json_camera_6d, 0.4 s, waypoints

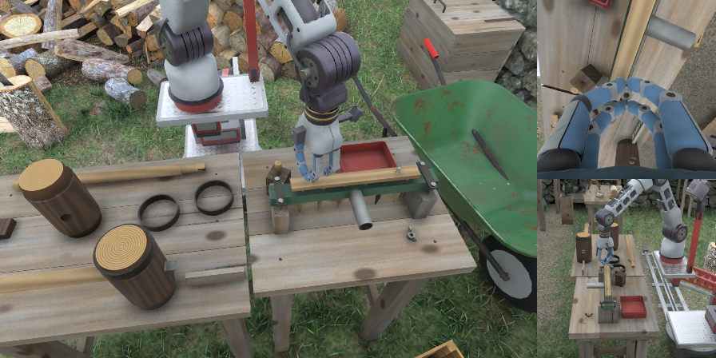R 98 -19 707, 3 63 77, 45 69 -58, 0, tips 19 -7 146, 18 8 146, -18 7 147, -18 -8 146. Base. Camera 739, -3 -63 -78
{"arm": {"position": [0.098, -0.019, 0.707], "rotation": [0.895, -0.362, 0.262, 0.446, 0.685, -0.576], "gripper": 0.000, "thumb": [0.019, -0.007, 0.146], "index": [0.018, 0.008, 0.146], "middle": [-0.018, 0.007, 0.147], "ring": [-0.018, -0.008, 0.146]}, "base": [0.000, 0.000, 0.000]}

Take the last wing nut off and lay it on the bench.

{"arm": {"position": [0.088, 0.026, 0.684], "rotation": [0.917, 0.295, -0.270, -0.399, 0.715, -0.574], "gripper": 0.001, "thumb": [0.018, 0.009, 0.138], "index": [0.018, -0.016, 0.133], "middle": [-0.018, -0.019, 0.132], "ring": [-0.018, 0.016, 0.133]}, "base": [0.000, 0.000, 0.000]}
